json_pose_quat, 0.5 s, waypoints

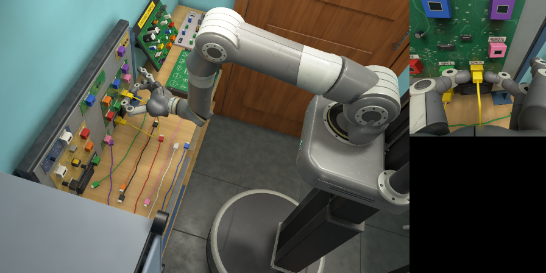R 752 -66 984, 98 -6 -21, -6 -100 -2, 25, tips 0 -26 157, 30 108 169, 0 22 160, -30 109 169. Base. Camera 342 651 1946, 8 -56 -83, -95 -31 11
{"arm": {"position": [0.752, -0.066, 0.984], "rotation": [0.014, 0.776, -0.030, 0.630], "gripper": 0.025, "thumb": [0.000, -0.026, 0.157], "index": [0.030, 0.108, 0.169], "middle": [0.000, 0.022, 0.160], "ring": [-0.030, 0.109, 0.169]}, "base": [0.000, 0.000, 0.000]}

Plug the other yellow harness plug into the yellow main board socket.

{"arm": {"position": [0.729, -0.063, 0.996], "rotation": [0.017, 0.791, -0.019, 0.612], "gripper": 0.026, "thumb": [0.000, -0.026, 0.158], "index": [0.030, 0.123, 0.158], "middle": [0.000, 0.023, 0.160], "ring": [-0.030, 0.124, 0.158]}}
